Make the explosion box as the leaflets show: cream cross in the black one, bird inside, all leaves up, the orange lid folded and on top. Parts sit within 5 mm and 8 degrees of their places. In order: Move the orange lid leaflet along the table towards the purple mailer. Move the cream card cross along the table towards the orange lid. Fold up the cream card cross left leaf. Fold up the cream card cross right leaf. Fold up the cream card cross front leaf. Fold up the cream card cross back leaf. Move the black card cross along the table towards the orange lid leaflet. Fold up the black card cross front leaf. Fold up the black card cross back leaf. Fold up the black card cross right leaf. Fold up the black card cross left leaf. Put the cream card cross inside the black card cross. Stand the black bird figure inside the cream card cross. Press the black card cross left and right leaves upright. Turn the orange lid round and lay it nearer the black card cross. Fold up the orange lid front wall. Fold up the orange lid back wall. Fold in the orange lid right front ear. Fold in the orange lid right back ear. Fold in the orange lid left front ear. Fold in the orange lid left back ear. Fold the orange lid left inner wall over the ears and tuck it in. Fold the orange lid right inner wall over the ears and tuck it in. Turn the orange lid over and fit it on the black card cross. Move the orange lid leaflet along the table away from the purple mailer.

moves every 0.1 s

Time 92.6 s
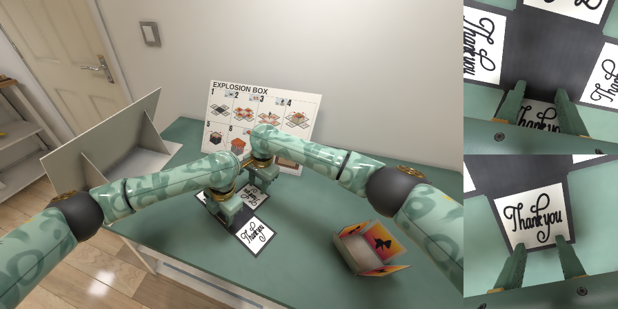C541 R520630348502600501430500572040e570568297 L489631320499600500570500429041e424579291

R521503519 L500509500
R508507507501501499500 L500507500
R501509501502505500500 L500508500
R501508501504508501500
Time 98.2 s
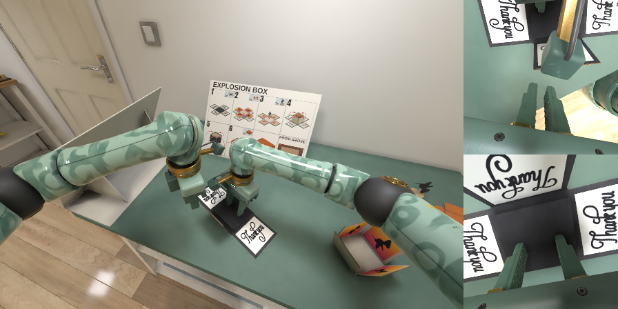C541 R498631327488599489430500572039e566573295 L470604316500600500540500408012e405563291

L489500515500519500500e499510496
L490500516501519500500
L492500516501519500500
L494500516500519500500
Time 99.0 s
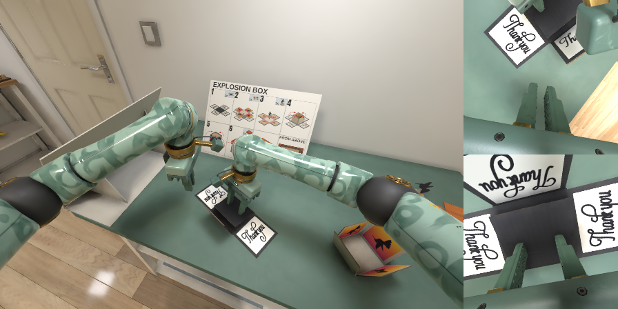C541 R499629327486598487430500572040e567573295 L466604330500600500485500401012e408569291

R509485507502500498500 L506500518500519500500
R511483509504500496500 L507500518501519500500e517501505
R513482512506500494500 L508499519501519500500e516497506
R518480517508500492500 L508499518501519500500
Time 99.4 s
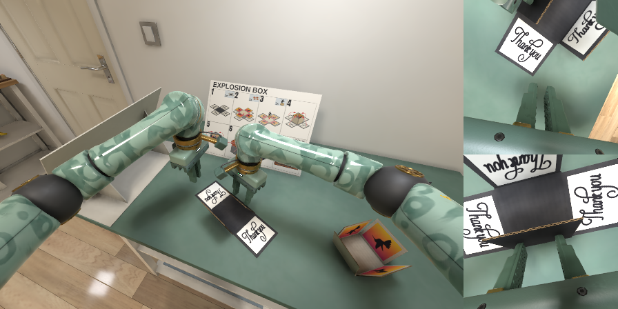C541 R504622332493600494430499572040e569568297 L469604338500600499458499409012e416570293

R521478520508500491500 L509500518501519500500
R520476519505500493500 L509500519501519500500
R516476515502500497500 L508500518500518500500
R515473514 L507499515500516500500e515494504
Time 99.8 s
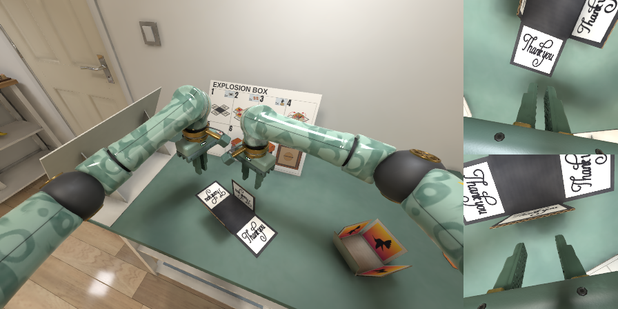C541 R512612340500600500430500572040e571560299 L472604346499600499435499424012e425570295

R516473512500502500500 L507499510501512500500e510494503
R522481509500508500500 L511499496502507500500
R526492502500515500500 L517499481501502499500
R524499486500524500500 L520499474
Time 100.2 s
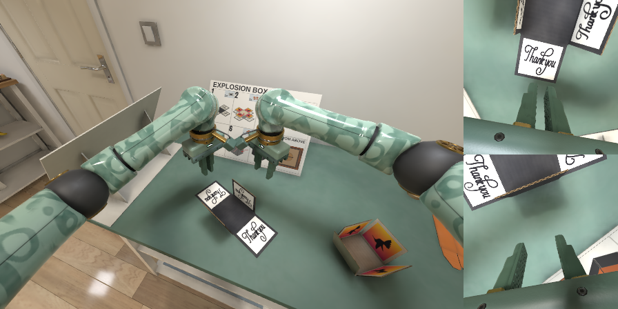C541 R521606342500600500443500582040e577555298 L478604343500600500428500430012e427569295

R518501471500531500500 L520499473
R514502463500534500500 L519499473
R512504461500536501500 L520499472
R508507461499535501500 L520500473
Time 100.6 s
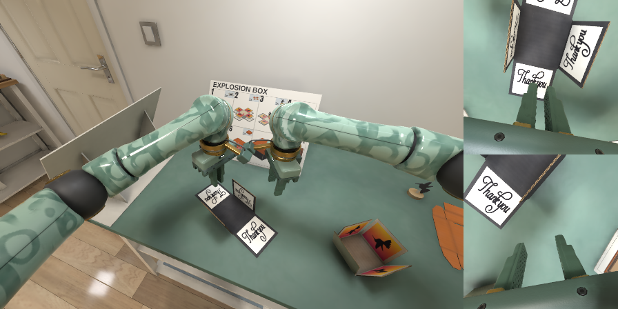C541 R527608327500600502489498599040e590552294 L486604332500600501429500430012e427569295

R504509459499535500500 L520502474
R498512457499535500500 L516508477
R493515456499535500500 L512515482
R491517455499535501500 L507522489e506520492
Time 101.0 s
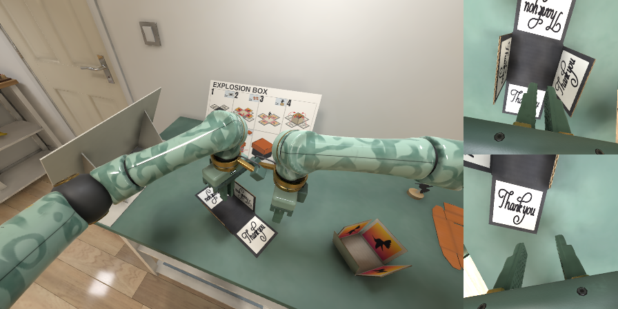C541 R526613310500600501539499592040e596551291 L492609323500600500429500430012e428571295

R491516457499534501500 L503524496e505522491
R492514463499529501500 L501522499e504519492
R493510471499523500500 L500518499e502514493
R496505484499513500500 L499509499e501508496
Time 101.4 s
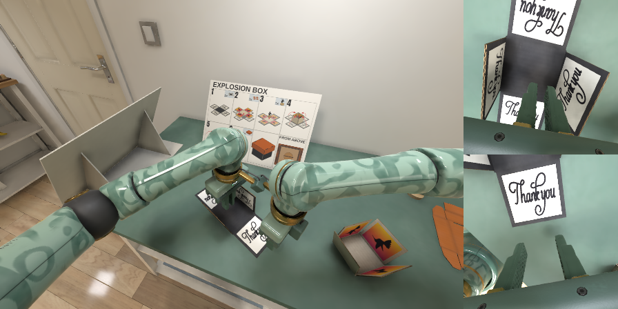C541 R523618296500600500571499570040e595552292 L493618323500600500429500430012e430579291

hold
R500500499 L500500500
hold
R500500499 L500500499500500500540
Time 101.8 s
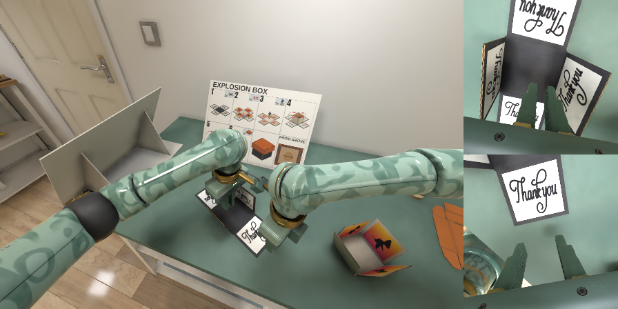C541 R523618295500600500572500569040e595552292 L493618323500600500429500430012e430580291

L500499499500500500540
L500499500500500500540
L500499500500500500540
L500500499500500500540
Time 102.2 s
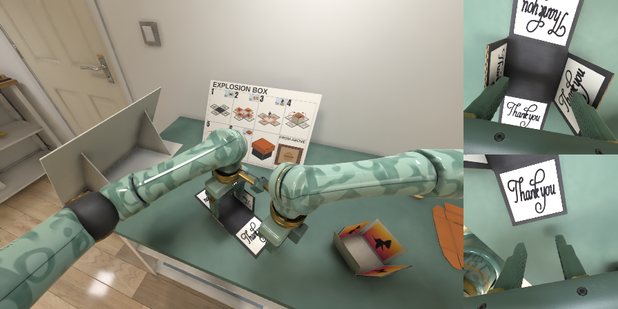C541 R523618295500600500572500569040e595552292 L493618323500600500429500430096e430580291

L500500499500500500525
hold
hold
L500499500
L503499502
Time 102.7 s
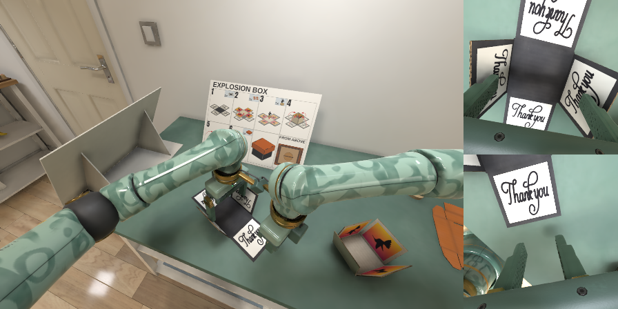C541 R523618295500600500572500569040e595552292 L493618323500600500429500430110e430580291

L505499505
L507500506
L507500506
hold
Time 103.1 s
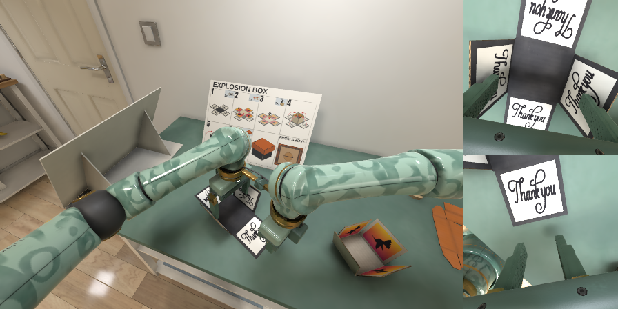C541 R523618295500600500572500569040e595552292 L495618325500600499429499430110e434579291

hold
hold
L500499500501500500460
L500499500500500500460
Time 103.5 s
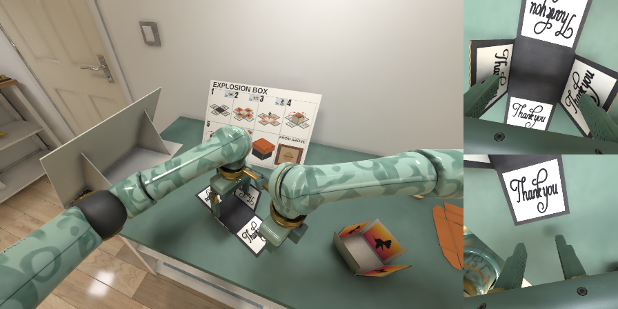C541 R523618295500600500572500569040e595552292 L495618326500600500429500430093e434579291

L500500499500500500460
L500500499500500500471
hold
hold
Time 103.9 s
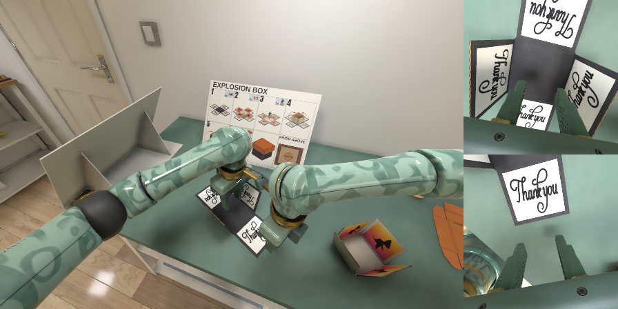C541 R523618295500600500572500569040e595552292 L495618326500600500429500430040e434579291

R500501500 L499501501
R502511502499500499500 L492508510
R503522504498499498500 L485518517
R502527504 L487528515
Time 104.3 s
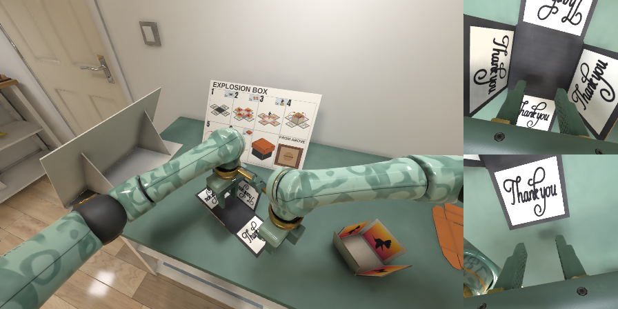C541 R524625296502600498571500570040e594555292 L491623330500600499429499430040e434581290

R501526502500500499500 L493532508
R501520500 L498525502
R500513499500501499500 L499516499
R500508499500504498500 L500509499
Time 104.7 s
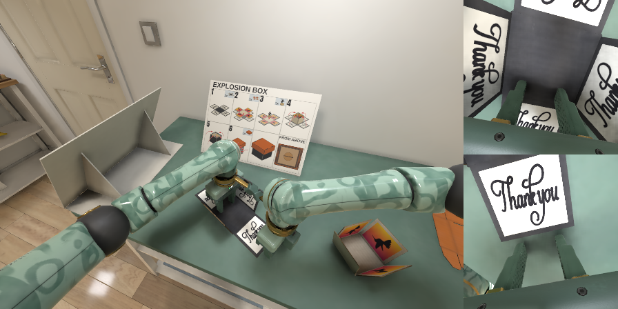C541 R524632297503600498572499569040e593560291 L490632332500600500429500430040e434586288

R500506498501507497500 L500508499
R499504501501506498500 L500509499
R496503505
R494503507 L501509498
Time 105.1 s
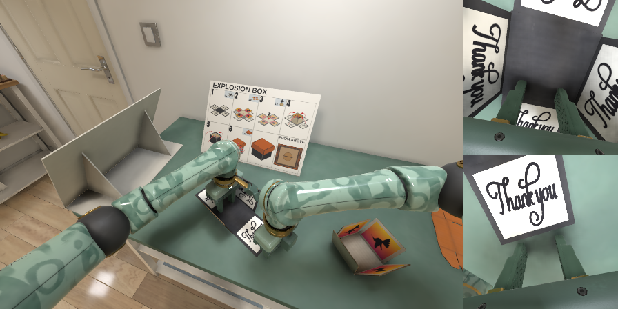C541 R524633297505600498576497565039e591560293 L490632333500600501429500430040e434587288

R493503508 L502509497
R495503506
hold
hold
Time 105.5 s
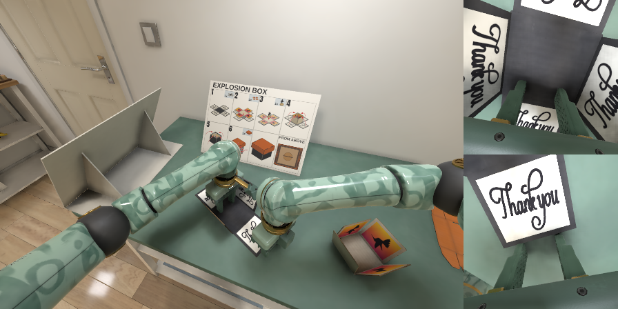C541 R523633298506600497576498565039e589560294 L490632333499600501429500430040e434587288

R497500505496502505500
R497498505492502509500
R497497505493500509500
R497498506497497507500
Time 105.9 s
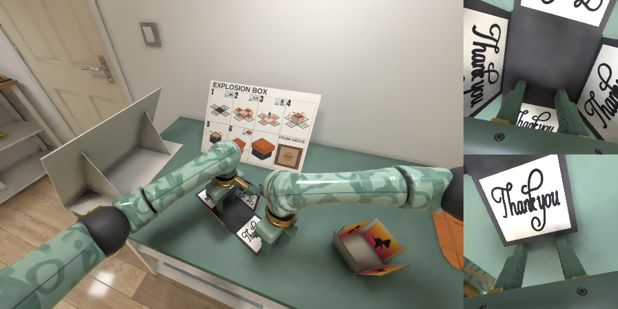C541 R523632298497599486575511565040e593561291 L490632333499600501429500430040e434586288

R498499506500493505500
R498500506503489504500
R498498506509491506500
R498496506515496508500
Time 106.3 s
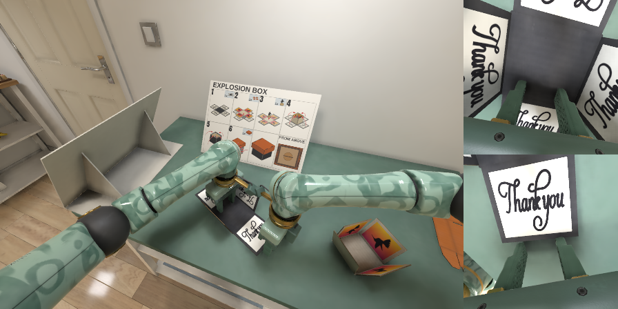C541 R523632298492599492566511574039e596563289 L490632333499600501429500430040e434586288

R496492506518499509500
R495488506518500509500
R494484507513500505500
R492481508507500500500
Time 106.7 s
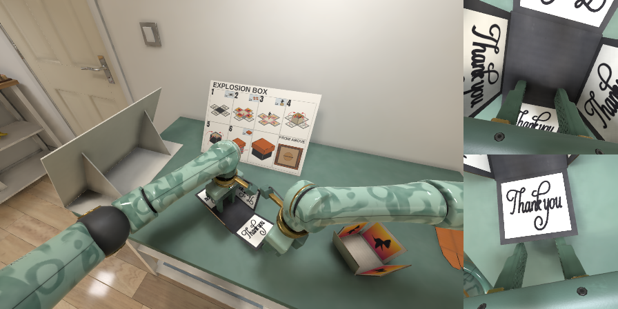C541 R522627300484598513566501575039e602563285 L490632333499600501429500430040e434586288

R490480510504500498500
R488480512
R486481514500502501500
R485483515499504501500
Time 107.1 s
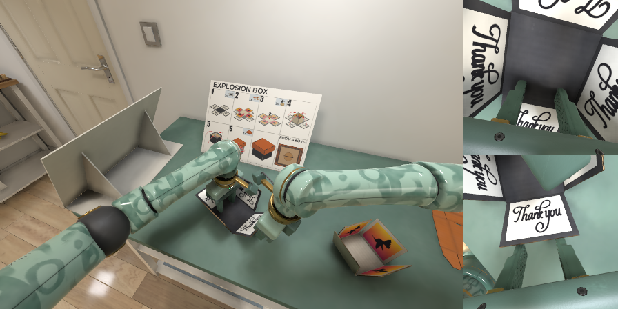C541 R517619305486598515568499573040e597558289 L491632332499600501429500430040e435586288

R483491516500504502500
R483500517501504502500
R482507519503503503500
R480509521505501505500
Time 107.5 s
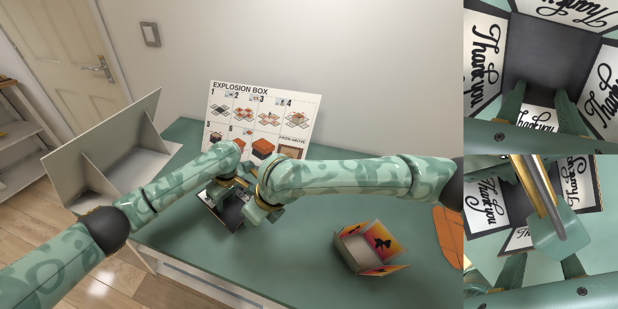C541 R510618311484597518571499570040e591558293 L491632332499600501429500430040e435586288

R482512520508500508500
R484514519511500511500 L502508496498500499500
R486513515512500512500 L501507497493500494500
R488512513511500511500 L500506498487500489500
